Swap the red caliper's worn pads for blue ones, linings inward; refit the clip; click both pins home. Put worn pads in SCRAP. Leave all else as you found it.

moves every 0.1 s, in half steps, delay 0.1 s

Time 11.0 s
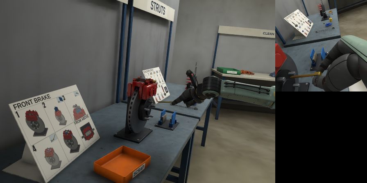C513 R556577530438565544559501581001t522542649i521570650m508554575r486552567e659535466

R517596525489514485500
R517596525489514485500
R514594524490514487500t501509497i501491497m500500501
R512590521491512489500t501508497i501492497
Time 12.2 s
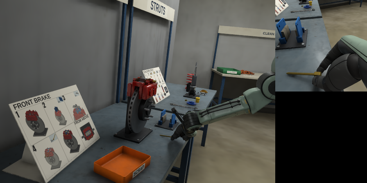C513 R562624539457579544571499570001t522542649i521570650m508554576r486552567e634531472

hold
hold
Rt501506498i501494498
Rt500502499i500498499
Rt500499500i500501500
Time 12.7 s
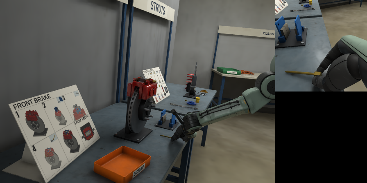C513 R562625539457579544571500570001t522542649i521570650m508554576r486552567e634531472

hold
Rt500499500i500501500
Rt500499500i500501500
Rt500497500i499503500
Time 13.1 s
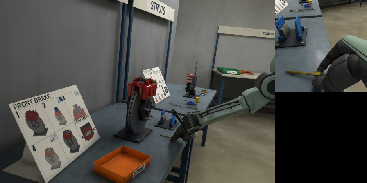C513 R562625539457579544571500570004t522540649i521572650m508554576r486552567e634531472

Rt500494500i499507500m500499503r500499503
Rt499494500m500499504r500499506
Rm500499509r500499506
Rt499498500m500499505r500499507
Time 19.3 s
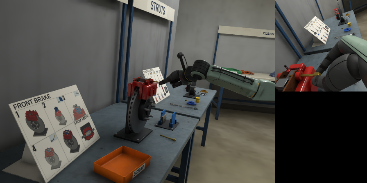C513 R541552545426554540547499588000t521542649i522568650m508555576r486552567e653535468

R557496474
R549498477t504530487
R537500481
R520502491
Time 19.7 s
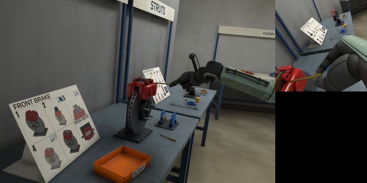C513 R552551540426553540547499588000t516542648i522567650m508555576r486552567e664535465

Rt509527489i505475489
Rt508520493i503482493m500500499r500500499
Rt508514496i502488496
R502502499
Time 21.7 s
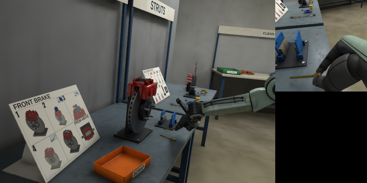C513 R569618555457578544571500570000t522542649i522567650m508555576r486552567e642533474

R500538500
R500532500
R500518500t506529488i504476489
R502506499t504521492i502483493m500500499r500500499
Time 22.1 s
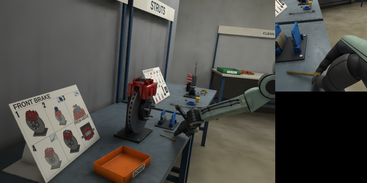C513 R569624555457578544571500570000t523542649i523567650m508555576r486552567e637532476

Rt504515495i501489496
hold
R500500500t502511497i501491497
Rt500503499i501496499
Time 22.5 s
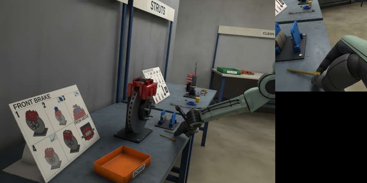C513 R569624555457578544571500570000t525542649i522569650m508555575r486552566e637532476

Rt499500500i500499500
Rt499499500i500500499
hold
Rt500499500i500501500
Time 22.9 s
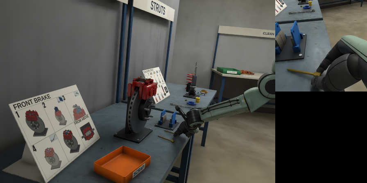C513 R569625555457579544571500570003t523540649i522569650m508555575r486552566e637532476

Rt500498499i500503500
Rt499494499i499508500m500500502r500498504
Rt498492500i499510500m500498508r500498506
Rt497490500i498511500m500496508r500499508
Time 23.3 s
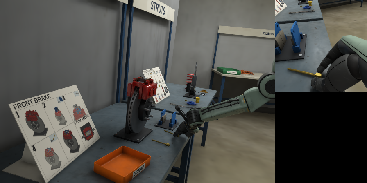C513 R569624555457579544571500570012t523534648i521577650m508554578r486550570e637532476

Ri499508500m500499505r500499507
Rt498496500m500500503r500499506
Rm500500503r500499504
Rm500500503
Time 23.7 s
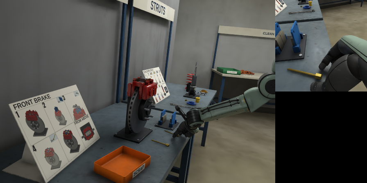C513 R569624555457579544571500570022t520528649i520585650m508552585r486549578e637532476

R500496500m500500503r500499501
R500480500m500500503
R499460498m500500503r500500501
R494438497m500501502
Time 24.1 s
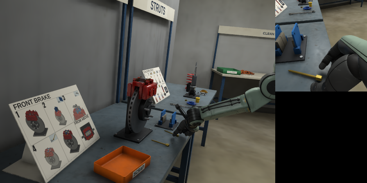C513 R569620555457579544571500570022t520527649i520585650m508551588r486548579e640533475

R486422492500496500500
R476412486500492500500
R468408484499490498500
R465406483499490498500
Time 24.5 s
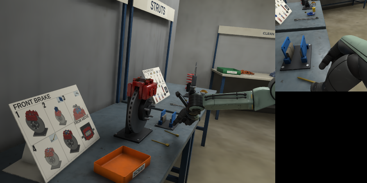C513 R564601552455579541568500573022t520527649i520585650m508552589r486549580e647534471

R464406481500490500500
R461406481500490500500
R462404482499490498500
R462404482499490498500
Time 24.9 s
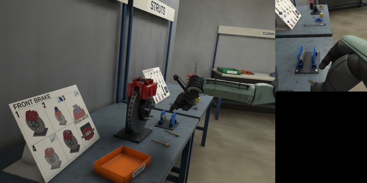C513 R556580547453580537562500578022t520527649i520585650m508552589r486549580e647534470

R462404482500490500500
R463406480500490500500
R463406480499490498500
R461406483499488498500
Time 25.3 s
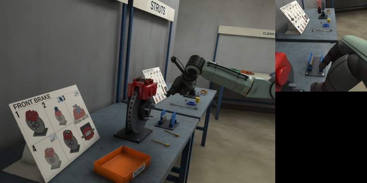C513 R548559542451580533556500583022t520527649i520585650m508552589r486549580e642533471

R457410485500488500500
R446418494500488500500
R432432506499488498500
R421458520499490498500
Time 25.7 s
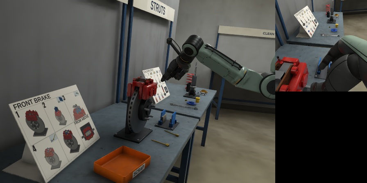C513 R536541541449581529548500587022t520527649i520585650m508552589r486549580e630530474

R417480532499490498500
R417498536498490501500
R426510535498492501500
R446526526500494500500
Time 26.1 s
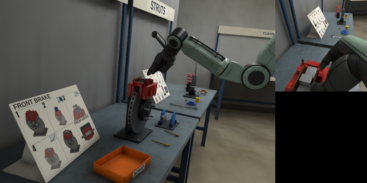C513 R518540548448582524542500591022t520527649i520585650m508552589r486549580e615524480

R468538516
R484540509
R493534504
R498522501
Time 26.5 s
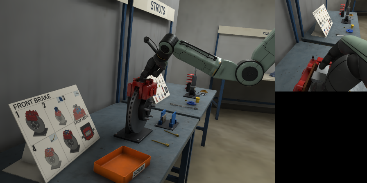C513 R513547550448582524541500591022t520527649i520585650m508552589r486549580e613522481

hold
hold
hold
Rt500503500i500496500
Rt499505500i500495500
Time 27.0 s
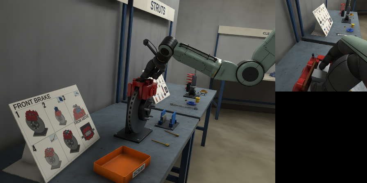C513 R513549550448582524541500591021t520528649i520584650m508552589r486549580e613522481

Ri500495500
Rt500504500i501494500
Rt500504500i501495500
Rt500504500i501494500
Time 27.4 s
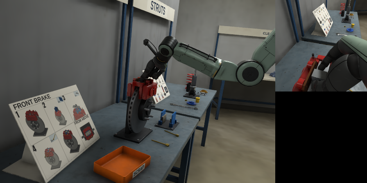C513 R513549550448582524541500591013t520533649i521577650m508552589r486549580e613522481

Rt500504500i500499500
Rt500504500
Rt499504500
Rt500503499i501494499r500500499
Rt500507497i501489497m500500497r500500497
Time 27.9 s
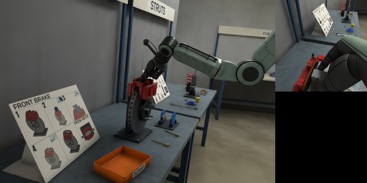C513 R513549550448582524541500591007t520537648i521575650m508553589r486549579e613522481

Rt501512496i502484495m500499496r500500496
Rt500507498i501491498m500500496
Rm500500496r500500497
R500498500i501493498m500500496r500500497
R500494500m500500496r500500497
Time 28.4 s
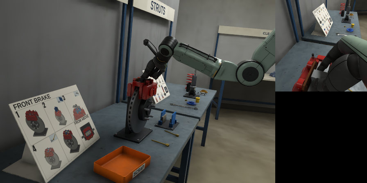C513 R513549550448582524541500591007t520537648i521574650m508553583r486549574e613522481

R500484500m500500496r500501497
R500472500
R500464500t501507498m500500496r500501497
R500462500
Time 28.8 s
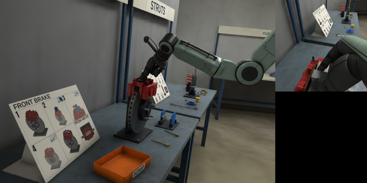C513 R513543550448582524541500591007t519537648i521574650m508553579r486550571e612522481

R500472500m500501497r500501497
R500488500
hold
hold
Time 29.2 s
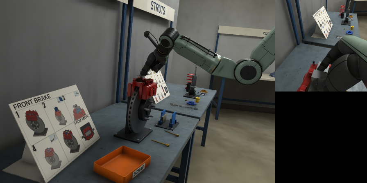C513 R513540550448582524541500591008t519537648i521574650m508554576r486551568e611521482

R517490493500498500500
R535482480
R553490460
R567502443t502510498i502491498r500501499
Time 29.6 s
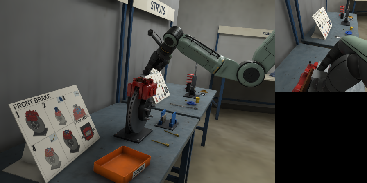C513 R520537545447582523540500592008t519537648i521574650m508554576r486551568e617525479

R573512435500498500500t502512497i502489497
R572518433t502513497i502487496
R566534435t502515496i502485495
R559554438t502516495i502483494
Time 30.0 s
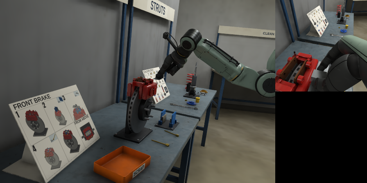C513 R535542531447582523539500592007t520538648i521574650m508554576r486552567e634532471

R543574450t502517495i502482494
R526590460t502514496i502485495
R512598468499498498500t502512496i502487496
R504600475t502511497i502489497
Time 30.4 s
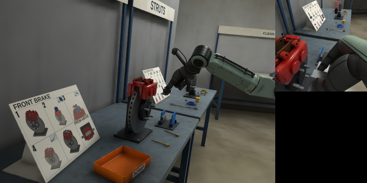C513 R542560522447582523539500592007t520538648i521573650m508554576r486552567e647534468

R501600478500498500500t502513496i502487496
R503600477t502515496i503485495
R505600476t502517495i503483494
R503598477i503482494
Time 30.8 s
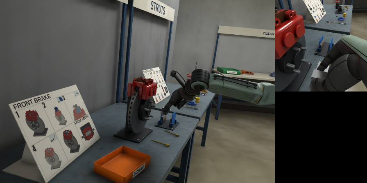C513 R543583517447582523539499592007t520538648i522573650m508554576r486552567e650535467

R501598478498498501500
R500598477
R503600477
R503596477
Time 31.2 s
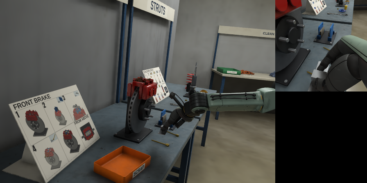C513 R543605512446581522538500593007t520538648i522573650m508554576r486552567e647534466

R502586483499498498500
R501570490
R501554495
R502540496
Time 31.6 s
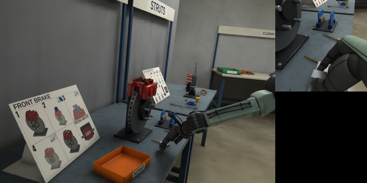C513 R543621509447582522537500593007t520538648i522573650m508554576r486552567e639533466

R502520499
hold
Rt502515495i501486495
Rt501509498i500492498
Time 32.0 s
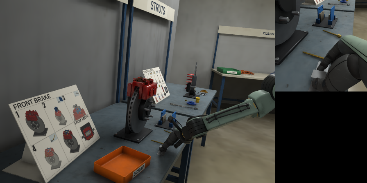C513 R543624509447582521537500593007t520538648i521573650m508554576r486552567e638533466

Rt501506499i500495499
Rt501502500i501498500
Rt500500499i501499500
Rt500499500i501500500
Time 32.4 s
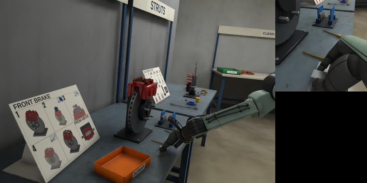C513 R543624509447582521537500593009t520536649i521575651m508554576r486552567e638533466

R498500501
Rt500499500i500501499
R500500500t500498500i499503499
Rt500495500i499506500m500499504r500499504
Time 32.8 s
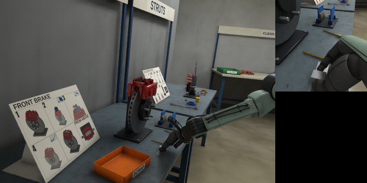C513 R543624509447582521537500593011t520535649i522576650m508554576r486552567e637533466

Rt500496500i499505500m500499508r500497507
Rt499498500i499503500m500498509r500497508
R500496500m499500507r500498507
R500478500m499500505r500500505
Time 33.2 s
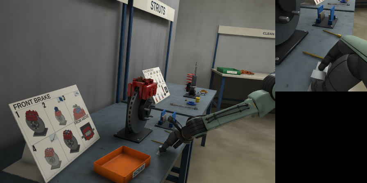C513 R543624509447582521537500593017t519531649i520581650m508552585r486548576e638533466

R500456500r500500503
R499436505501492495500m500501503r500500502
R495422512504484491500
R493422516507478484500
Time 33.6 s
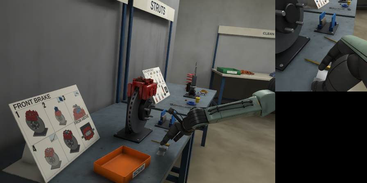C513 R543611510449584519531498595017t519531649i520581650m508552589r486548579e646534466

R490426519508472482500
R489426520508470482500
R490428522510472481500
R489426520510472481500
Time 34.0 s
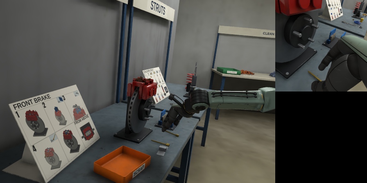C513 R541594514458590514509489599017t519531649i520581650m508553589r486548580e651535467

R490428519508470482500
R490428519508470482500
R490428519510470481500
R490428519510472481500
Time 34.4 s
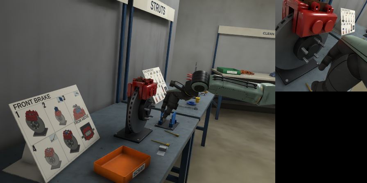C513 R539578519469594512485483597017t519531649i520581650m508553589r486548580e651535467

R489428518508472482500
R488426519507470480500
R489428518509470479500
R490428519510472481500
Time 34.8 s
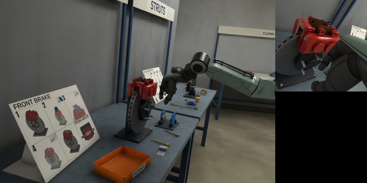C513 R538563522481597512461481590017t519531649i520581650m508553589r486548580e645534469

R490428519508472482500
R489428518507470480500
R488432519507470480500
R483438523507470480500
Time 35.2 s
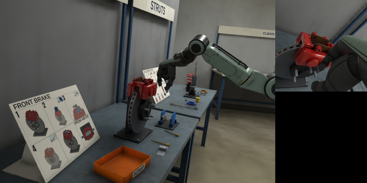C513 R536547527492599515439483578017t519531649i520581650m508553589r486548580e636532473

R481446527509472479500
R474456531510472481500
R467466535508470482500
R460478543507470480500
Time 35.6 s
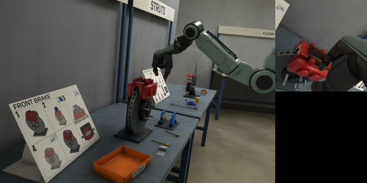C513 R530537534503598521421489561017t519531649i520581650m508553589r486548580e624527480

R456488548507472480500
R454496549508472482500
R453500547507474484500
R464502537506480487500
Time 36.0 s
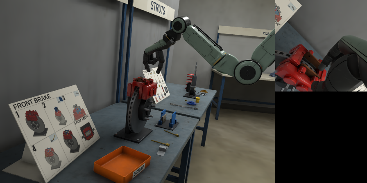C513 R521536544512595528409499542017t519531649i520581650m508553589r486548580e612520488

R474500524505486493500
R488500511502492496500
R498500504
hold
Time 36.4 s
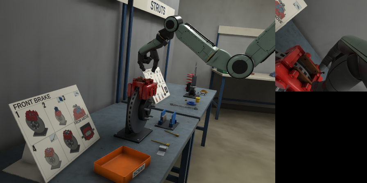C513 R517536548515594531407503536017t519531649i520581650m508553589r486548580e608517491

R500500500
hold
R500510500e502510499
R500522500e502522499
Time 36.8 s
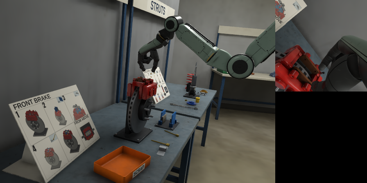C513 R517536548514594531407502536017t519531649i520581650m508553589r486548580e608518490

R500528500e500530500
R500520500e500522500
hold
hold
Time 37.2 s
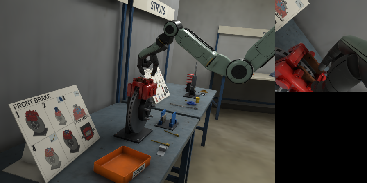C513 R517541548514594531407502536017t519531649i520581650m508553589r486548580e608522490

hold
hold
hold
R500512500t500503500i500498500
R500522500t500502500i500499500
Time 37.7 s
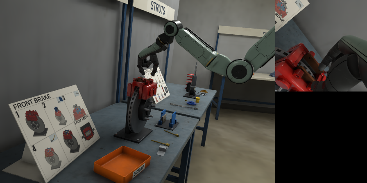C513 R517541548514594531407502536017t519531649i520581650m508553589r486548580e609522490

R500528500t501507499i501493499m500500498r500500499
R498530501501500502500t500502500i500498500m500499500r500500501
R498528501t500504499i500497499r501500500
R500522500t500509498i501491498m500500498r500501497
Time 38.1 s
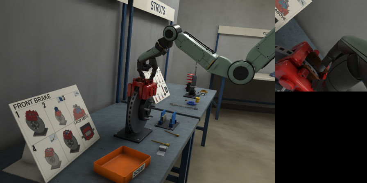C513 R517547548514594531407502536010t520536648i521577650m508552589r486548580e611524489

R500514500t500499500i499500500m500501500r500500499
Rt500504499i500496499m500500499r500500499
Rt499494502i499505502m500500502r500499502
Rt500496501r500500502
